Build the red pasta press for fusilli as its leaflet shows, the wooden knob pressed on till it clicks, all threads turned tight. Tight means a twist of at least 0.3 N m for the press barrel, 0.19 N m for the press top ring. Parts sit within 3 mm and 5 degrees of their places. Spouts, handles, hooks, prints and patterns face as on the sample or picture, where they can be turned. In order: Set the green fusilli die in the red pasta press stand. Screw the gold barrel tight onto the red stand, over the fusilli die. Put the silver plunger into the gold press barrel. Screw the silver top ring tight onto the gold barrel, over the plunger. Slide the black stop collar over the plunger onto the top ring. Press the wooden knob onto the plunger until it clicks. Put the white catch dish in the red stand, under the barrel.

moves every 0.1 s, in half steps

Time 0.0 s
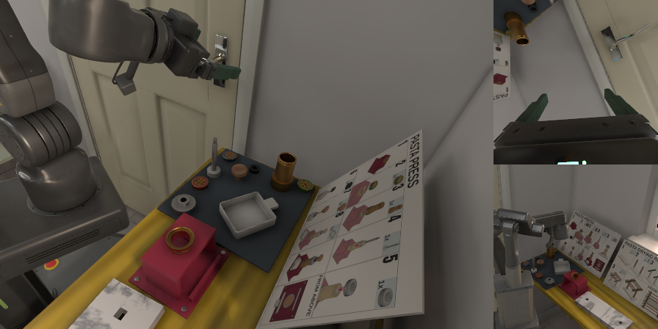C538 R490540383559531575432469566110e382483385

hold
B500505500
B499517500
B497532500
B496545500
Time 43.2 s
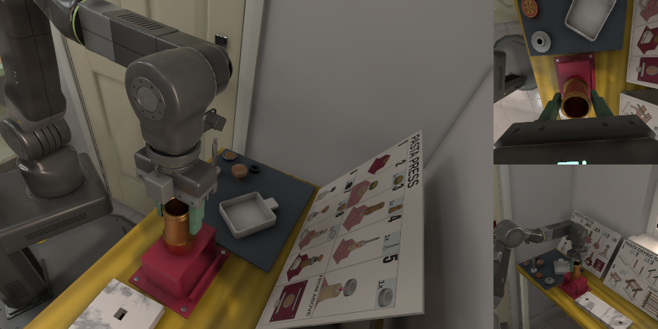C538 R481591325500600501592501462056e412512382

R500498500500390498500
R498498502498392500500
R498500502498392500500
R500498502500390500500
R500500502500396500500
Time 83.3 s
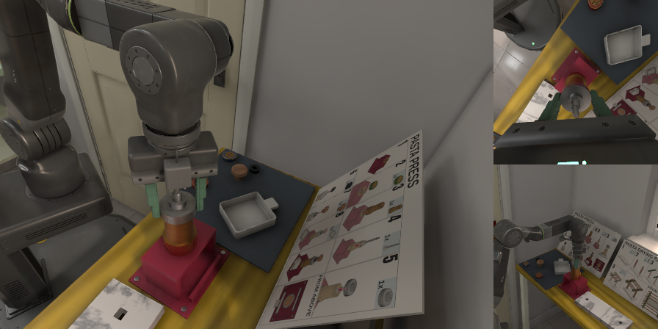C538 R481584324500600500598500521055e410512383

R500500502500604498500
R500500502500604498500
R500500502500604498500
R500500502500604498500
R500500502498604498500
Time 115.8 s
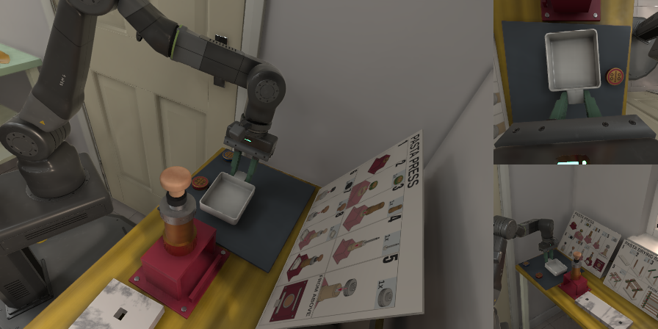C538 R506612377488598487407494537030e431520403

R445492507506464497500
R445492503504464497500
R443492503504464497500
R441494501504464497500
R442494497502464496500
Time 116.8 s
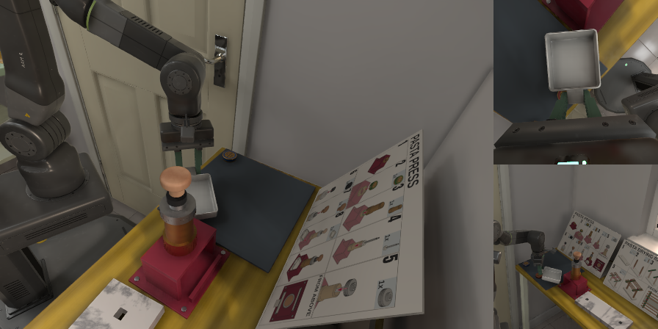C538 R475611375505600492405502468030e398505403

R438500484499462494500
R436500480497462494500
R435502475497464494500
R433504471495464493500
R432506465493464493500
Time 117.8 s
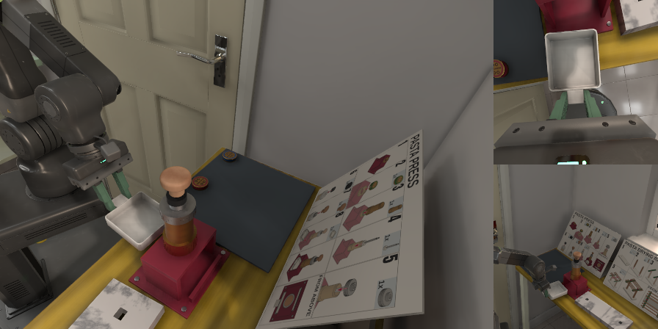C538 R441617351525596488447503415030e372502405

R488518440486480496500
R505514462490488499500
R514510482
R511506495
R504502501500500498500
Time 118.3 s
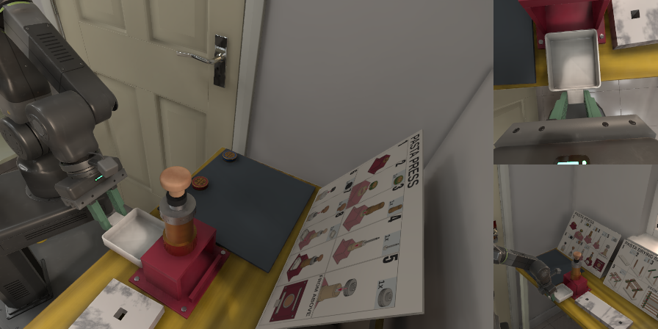C538 R443621344527595485454499411030e378502401

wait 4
R502498502
hold
hold
R500498502
hold
hold
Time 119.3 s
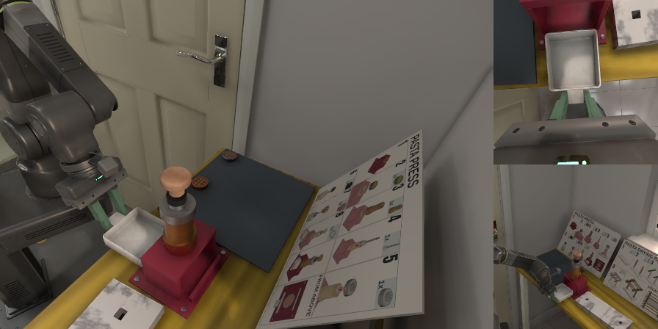C538 R443621344527595486454500411030e378502401

R513500494
R530502486
R547502478
R560500471
R565498468
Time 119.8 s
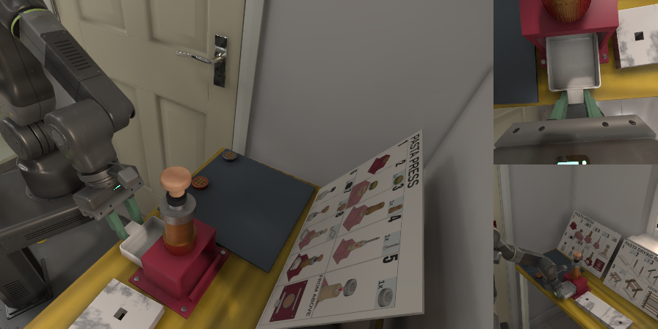C538 R454621339527595486454500411030e387504396

R563498468
R550498474
R535500482
R522500489
R515502494
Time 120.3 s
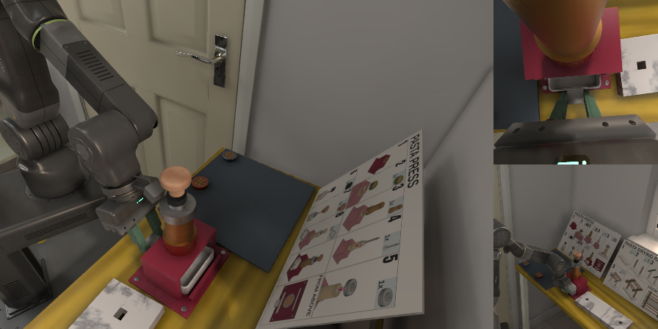C538 R465622333527595486454500411030e397506390

R506502497
hold
hold
R500498502
R500498502500500500514
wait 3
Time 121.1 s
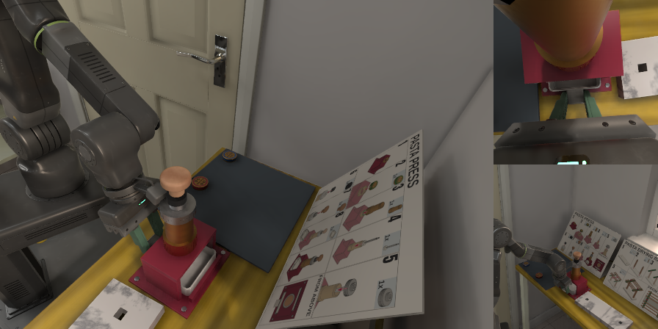C538 R466622333527595486454500411030e398507389

hold
hold
hold
R498486502
R493470505498502498500
R483444510495502491500
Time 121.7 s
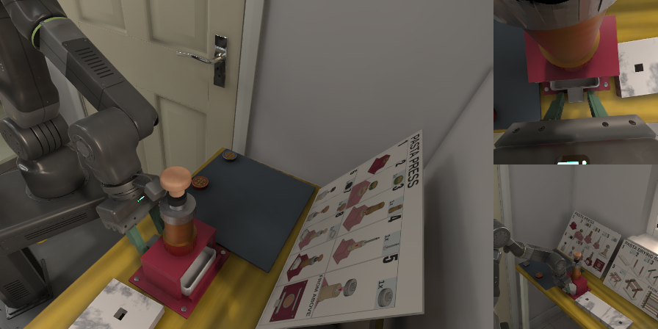C538 R465619333528595485454500411044e396506391

R474424513490502483500
R468412516487504476500
R465410520485504474500
R465412520487502476500
R467420518487502478500
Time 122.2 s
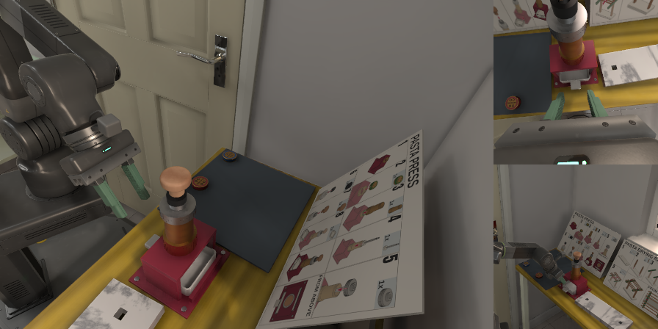C538 R457596337546585474451500413044e369502406

R476440513490502483500
R485462508496502487500
R494482503
hold
R502500500498500500500
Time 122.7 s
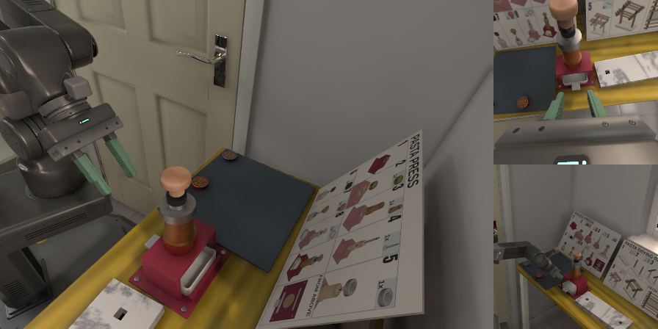C538 R453587339554579470450501413044e358503412

hold
R500500502
hold
hold
hold
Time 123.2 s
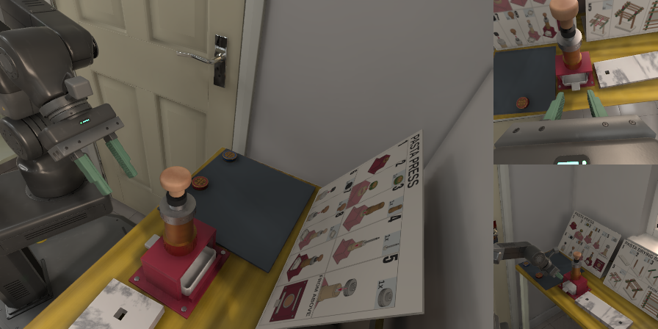C538 R453587339554578469450500413044e358503412

hold
hold
hold
hold
hold
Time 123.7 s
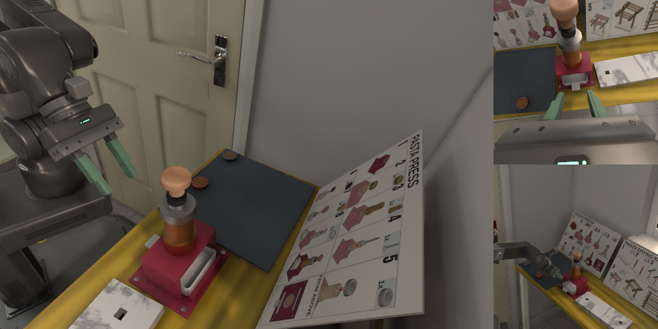C538 R453587339554578469450500413044e358503412

done
